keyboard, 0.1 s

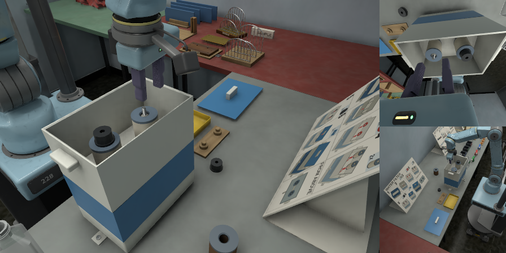R -80 222 368, -7 100 4, -50 0 -87, 37. Camera 516, -1 63 78, 100 2 0

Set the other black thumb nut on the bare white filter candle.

> d21 r1 w10 i1 q2 j1
